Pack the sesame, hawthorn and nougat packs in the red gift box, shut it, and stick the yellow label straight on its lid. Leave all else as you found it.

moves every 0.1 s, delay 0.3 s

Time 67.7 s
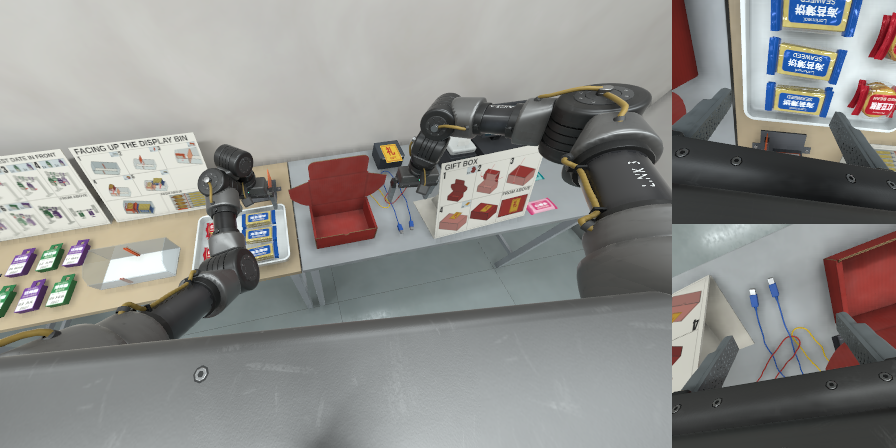C559 R561653365500600500400500492110e602558328 L433662363500600500400500492110e441624291

hold
L499498501501500500500
L496493508504499502500
L492483520509499504500
L487470535515498506500
L485456548522498508500
L485442557528498509500e471483518
L488429561532500508500e466478520
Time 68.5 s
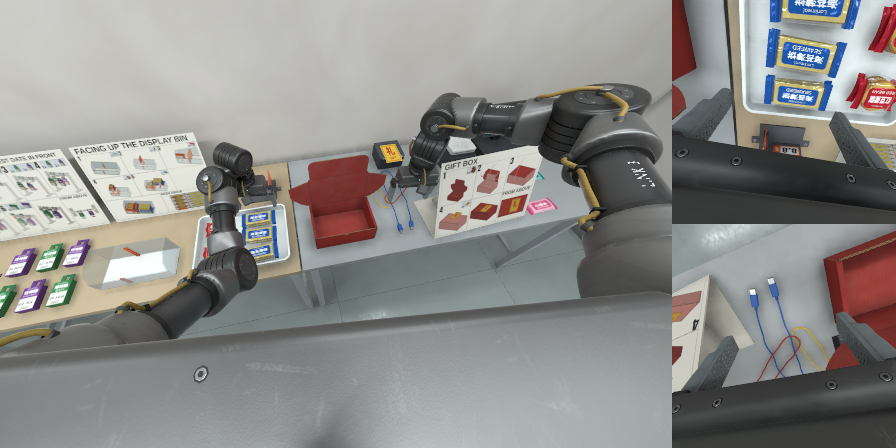C559 R561653365500600500400500492110e602558328 L432658367497600507400497491110e437623293

L494417560535503507500e462474522
L503411556536506505500e456470521
L514412547534510503500e453466519
L523422535529513501500e453462516
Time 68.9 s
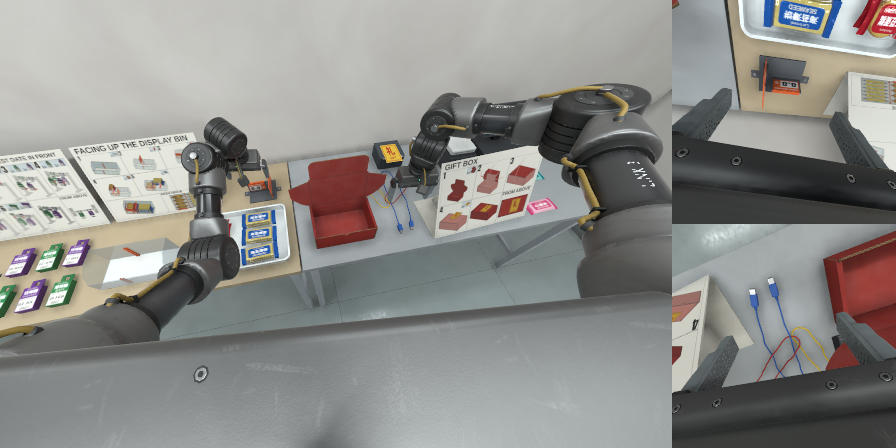C559 R561653365500600500400500492110e602559328 L427636389486590542401491487110e425615300

L528437522523515499500e453460513
L529454512517516497500e453458510
L526473502509515496500e454459506
L519491495503514496500e457457502
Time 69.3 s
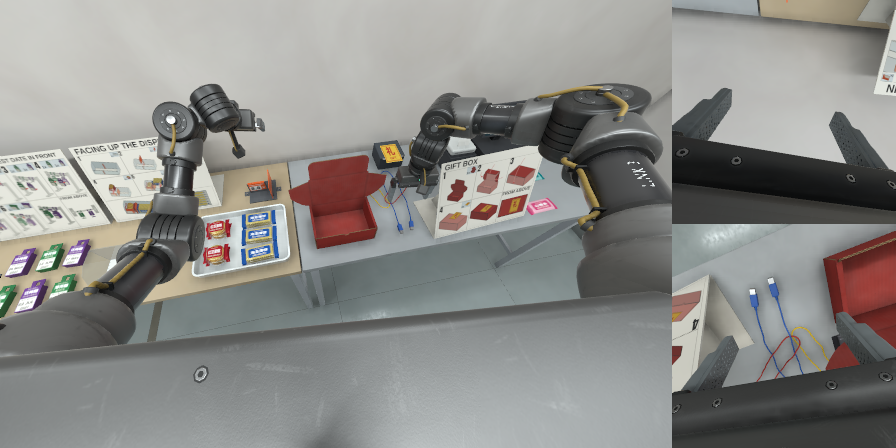C559 R561653365500600500400500492110e602559328 L433604405491564576401491496110e408601307

L510506488497512495500e460457499
L499517483492509495500e461460495
L489524478488506495500e464462493
L481528475486503495500e469465491
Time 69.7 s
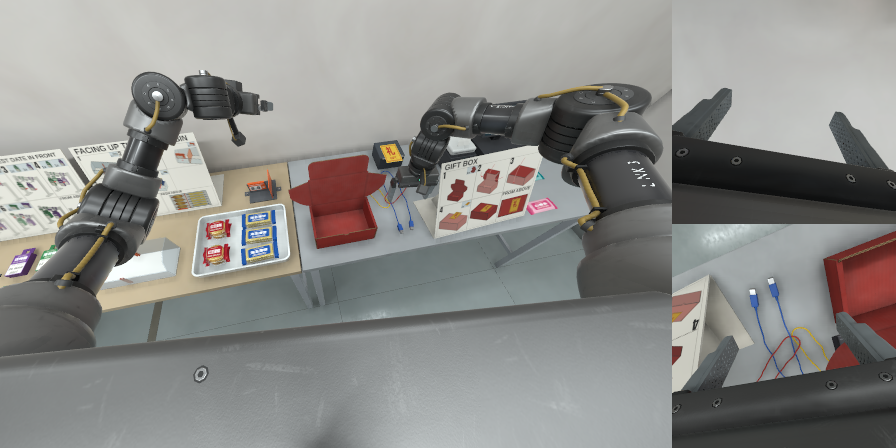C559 R561653365500600500400500492110e602559328 L441595406508555583401494513110e392585309

L476530473485500495500e471469489
L473528473485498495500e475474488
L473525475486497496500e479477489
L475521477487496497500e484481491
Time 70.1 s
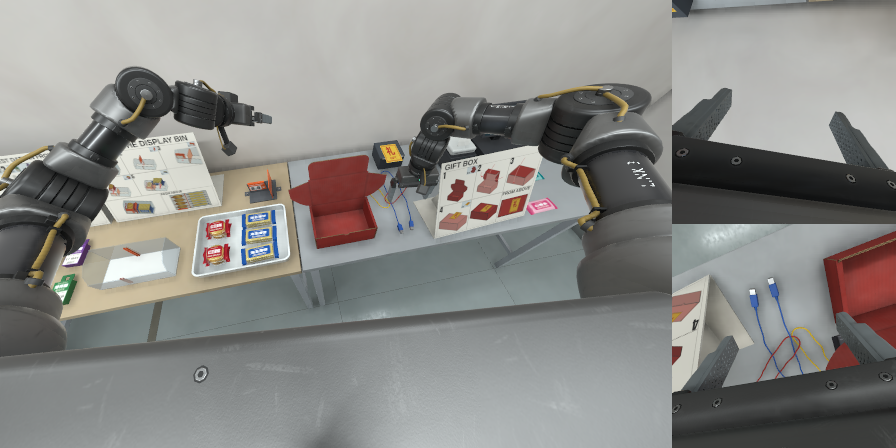C559 R561653365500600500400500492110e602558328 L437604398517566574402503519110e379572306

L481516481490497498500e488484493
L487510487493497498500e492490495
L493505493496499499500
hold
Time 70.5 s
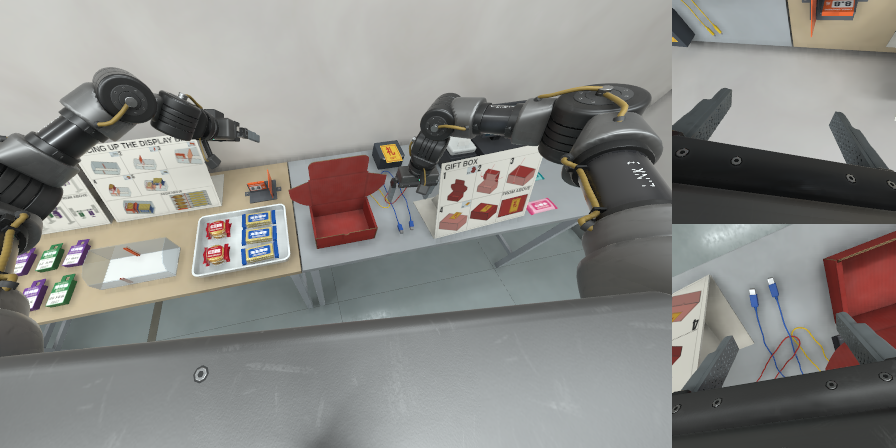C559 R561653365500600500400500492110e602559328 L427613389517577562402511514110e372565302

hold
L500500500
hold
R500499499500500500470
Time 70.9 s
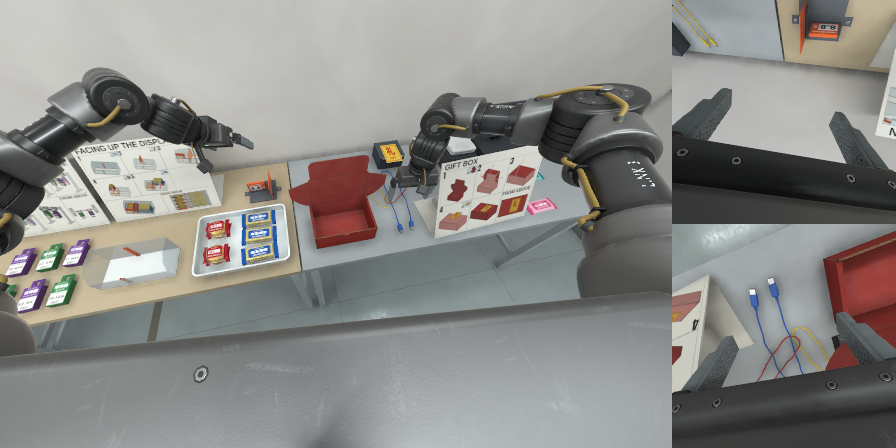C559 R561653365500600500400500492110e602558328 L424615386517579558401512512110e371564301

R499496499500497501500
R498492498501492502500
R496485498502485503500
R495479496503479504500
R493472495503472505500
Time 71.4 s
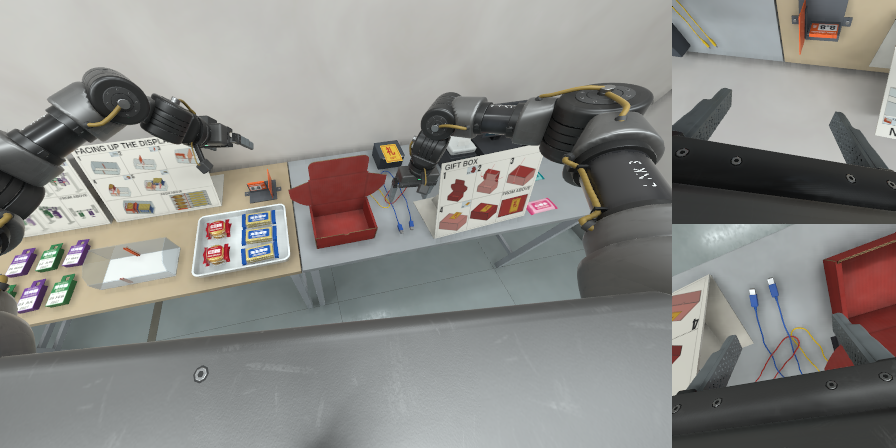C559 R561652365499600500401499488087e603558328 L424615386517579558401512512110e371564301

R492467494504467506500
R491464493504464507500
R491464493504464508500e514475491
R490464493504463508500e514476491
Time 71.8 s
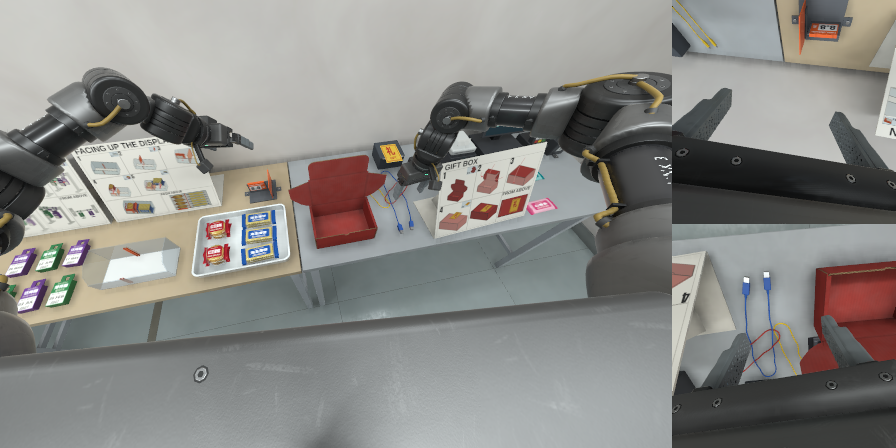C559 R558642363492600503411494455080e608552325 L424615386517579558401512512110e371564301

R490464493504464507500e512478492
R491468493503468506500e507482494
R493471494503472506500
R495480495502479504500
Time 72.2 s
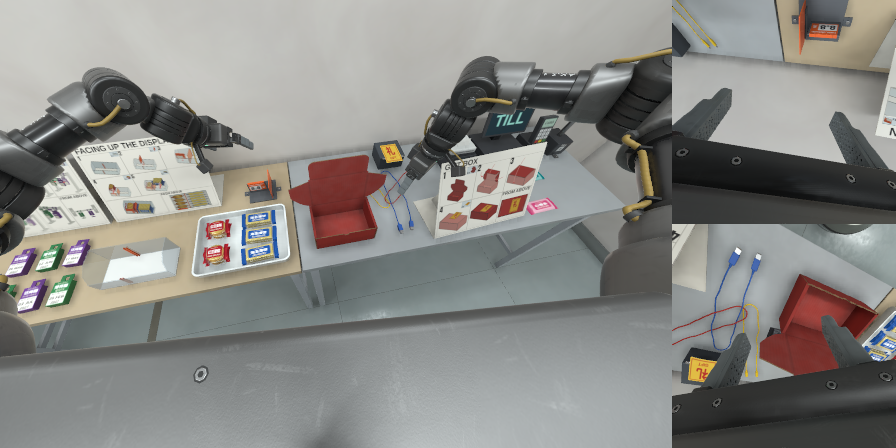C559 R555628361481598503442491419080e614543322 L424615386517579558401512512110e371563301

R496486497501485503500
R498492498
R499497499500497501500
hold
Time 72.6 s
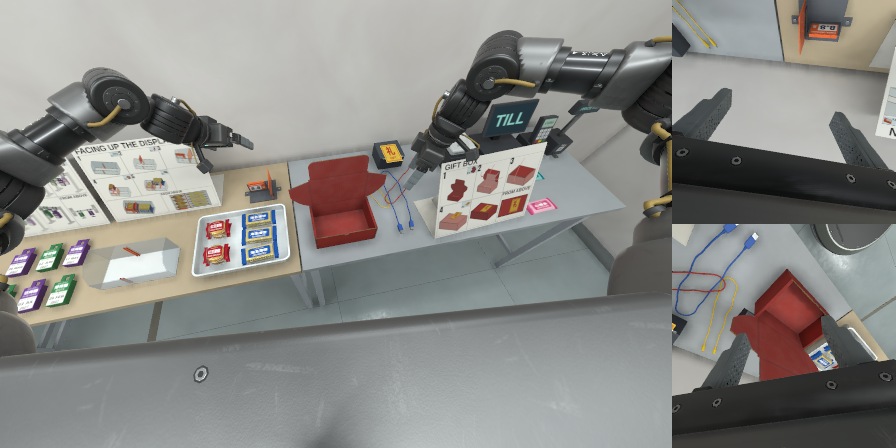C559 R553620359475597500468492406080e615539321 L424615386517579558401512512110e371564301

hold
hold
B500500498
B500500493
B501500484
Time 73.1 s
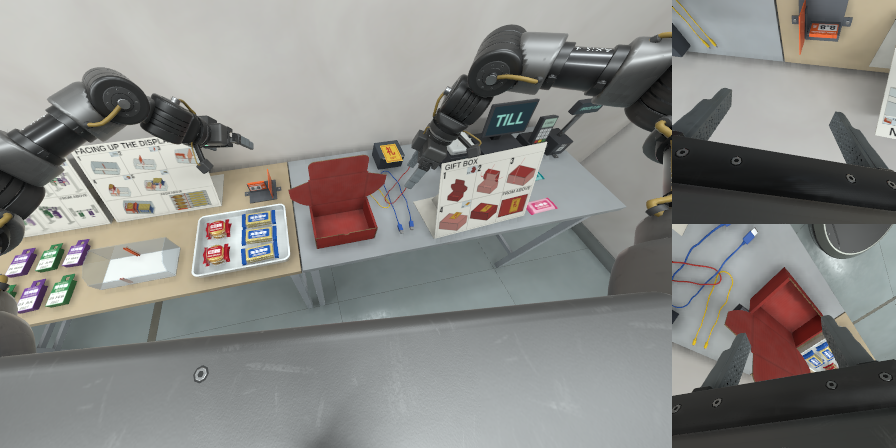C559 R552619358474597499472491404080e615538320 L424615386517579558401512512110e371564301

B502500473
R502500500 L503500501 B502500464
B502500456
R503500500 B503500447
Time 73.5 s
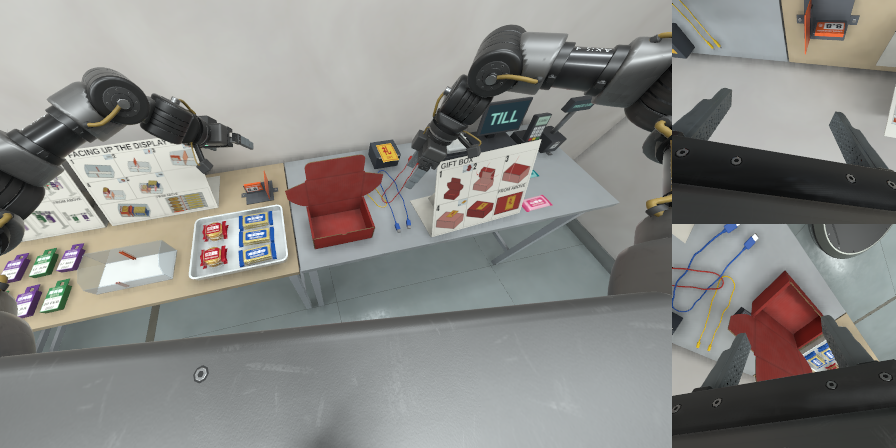C559 R553619359475597499472491404080e616538321 L425615386517579559401513512110e372564301

B503500440
L501499500 B503500433
R501500499 B504500427
B505500422
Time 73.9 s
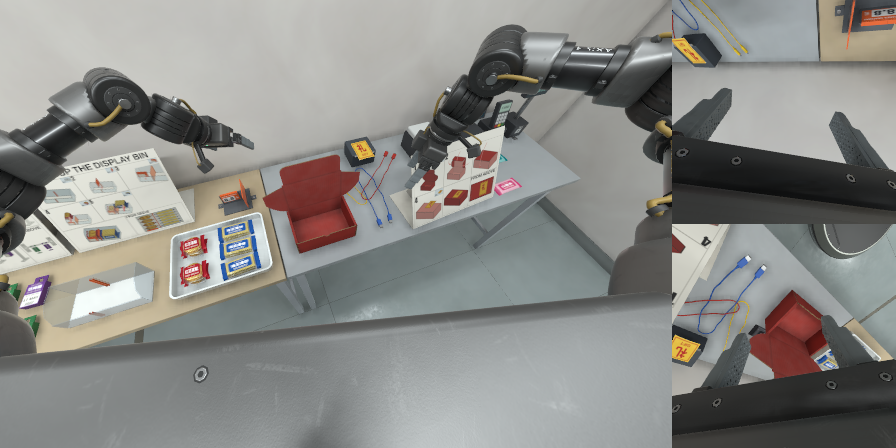C559 R553619358474597499472491404080e616538320 L425615386517579558401512512110e371564301

B505500417
B504500415
B504500413
L501499499 B504500412
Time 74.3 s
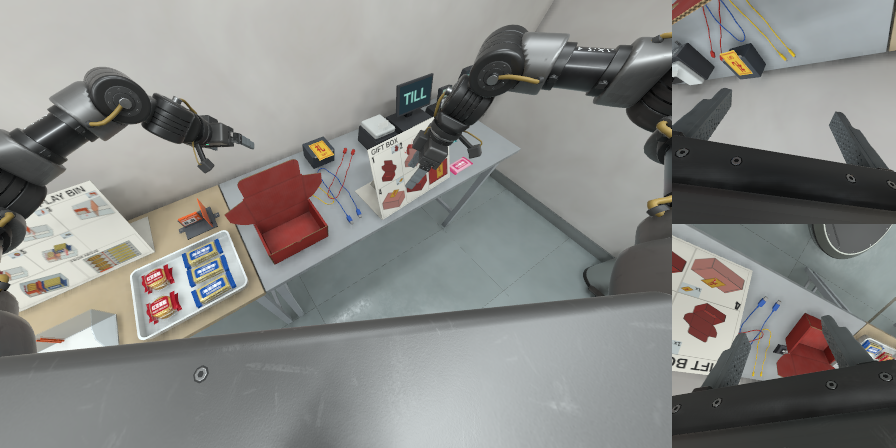C559 R553619358474597499472491404080e616538320 L425615387517579558401512512110e372564301

B505500413
B505500415
B505500417
R500500500 L499500499 B504500419
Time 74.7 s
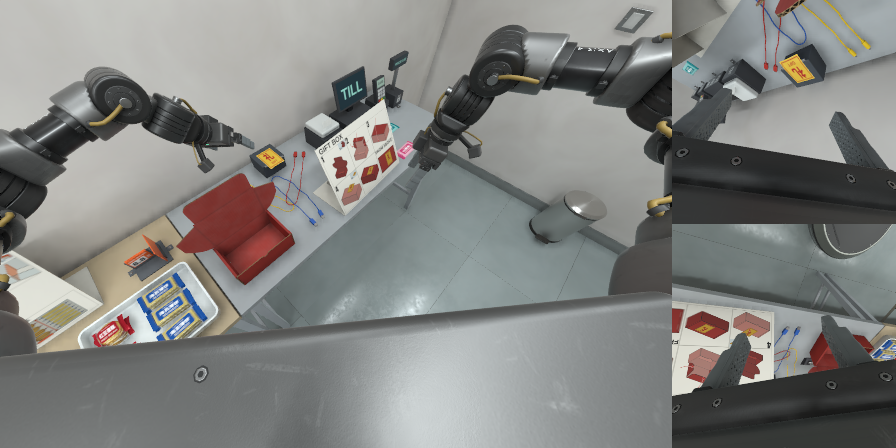C559 R553619358474597499472491404080e616538320 L425615387517579558401512512110e372564302

B504500424
B504500431
B504500436
B503500444
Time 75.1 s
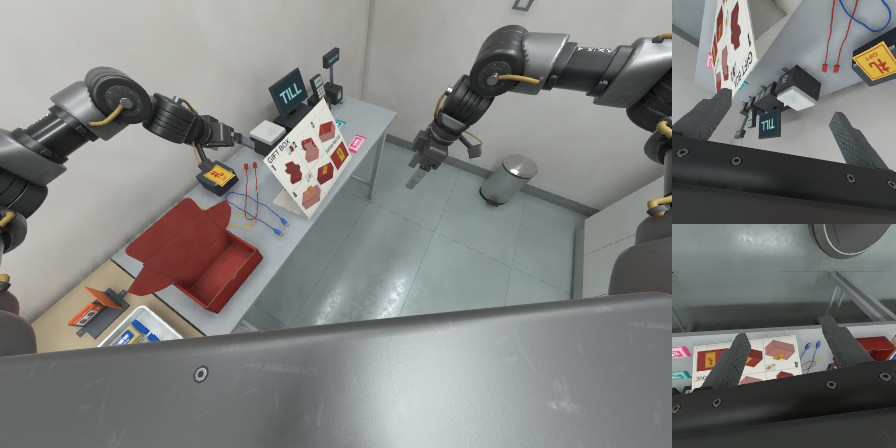C559 R553619358474597498472491404080e616538319 L425615386517579558401512512110e371564301

R498500500 L498500500 B503500452
B502500461
R498499500 L498500499 B502500470
L498500499 B501500479
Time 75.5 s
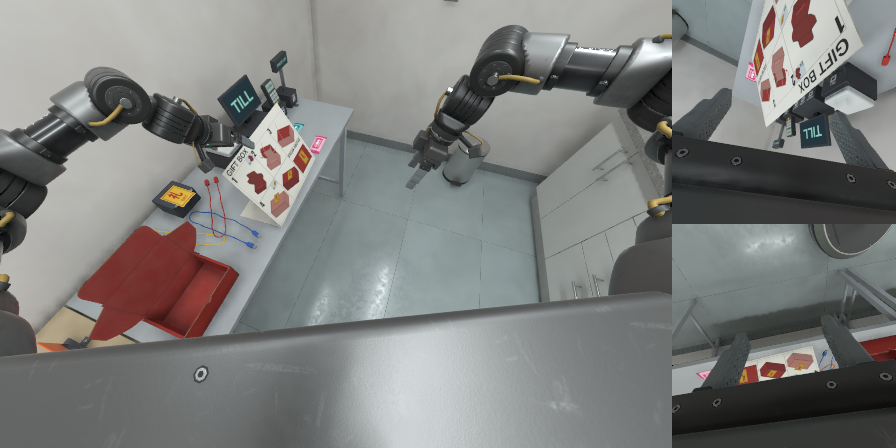C559 R553619358474597499472491404080e614538322 L425615386517579558401512512110e370564299

R498499500 B501500488
L498500499 B502500496
R498500500 L498500499 B508500501
B517500503
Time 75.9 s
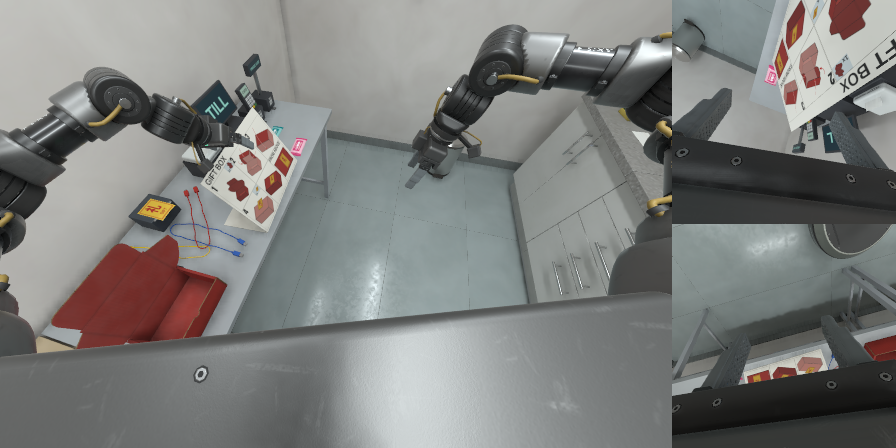C559 R553619359474597499472491404080e615538320 L425615386517579558401512512110e371564301

B527500504
B536500504
B545500504
B551500505
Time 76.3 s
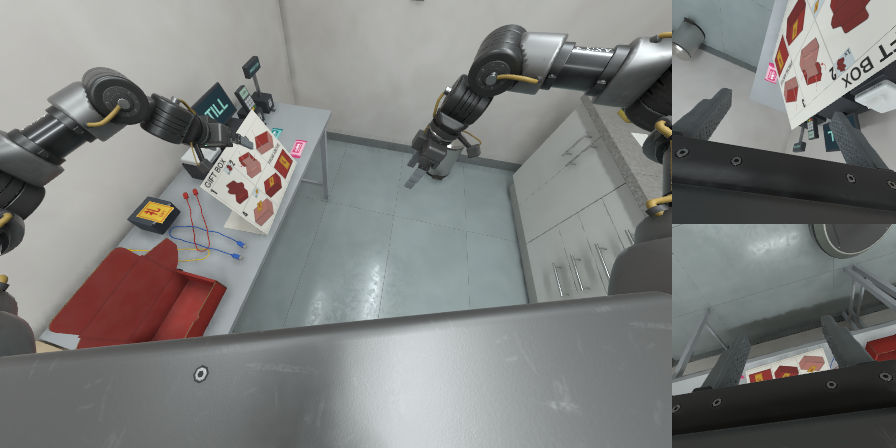C559 R552618359474597499472492404080e615538322 L424615387517579559401512512110e371564303

B557500506
B562500508
B566500508
B568500509
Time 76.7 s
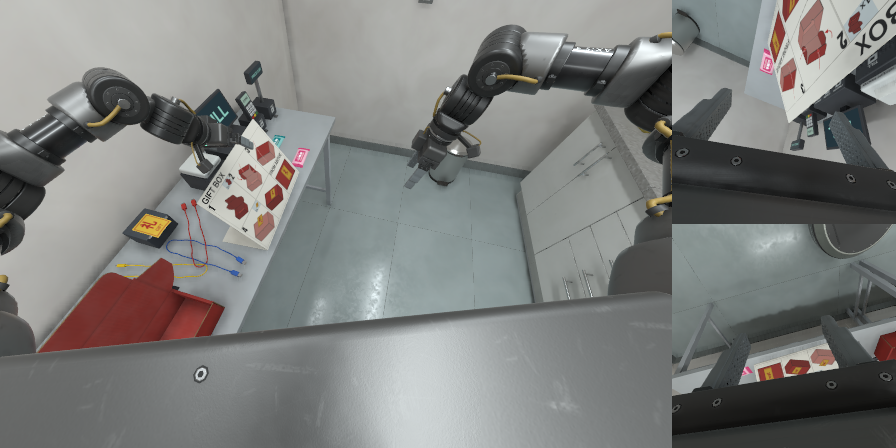C559 R552619359474597499472491404080e615538320 L424615386517579558401512512110e371564301

B569501509
B568501509
B566500508
B562500506
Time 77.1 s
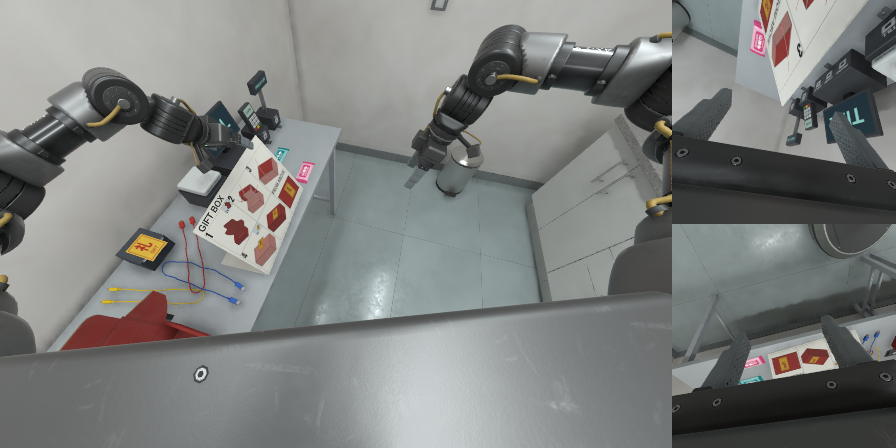C559 R552619359474597499472491404080e615538320 L424615386517579558401512512110e371564301

B557500507
B551500507
B544500505
B537500506
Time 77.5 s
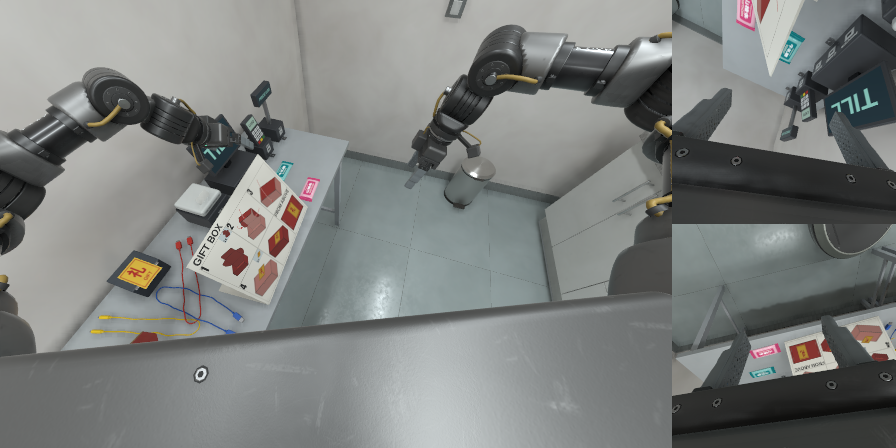C559 R552619358474597498472491404080e615538320 L424615386517579558401512512110e371564300

B529500504
B518500502
B509500501
B502500503
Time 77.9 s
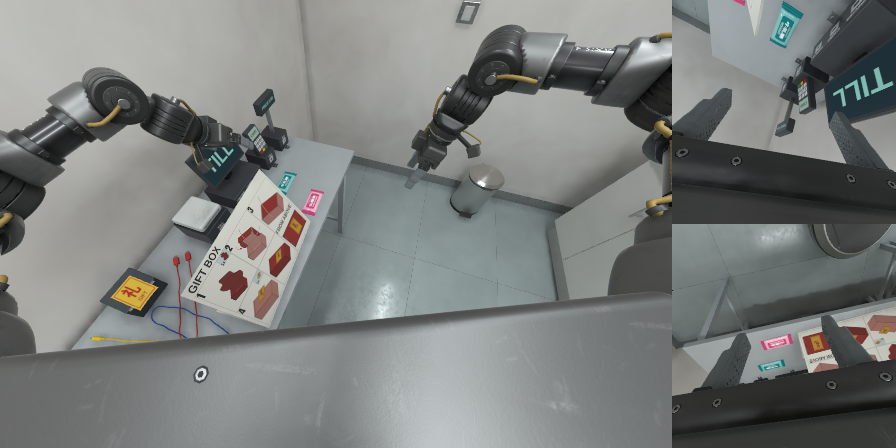C559 R552619358474597498472491404080e616538318 L424616386517580558401512512110e371564299

B500500508
B499500516
B499500523
L497502501 B499500531
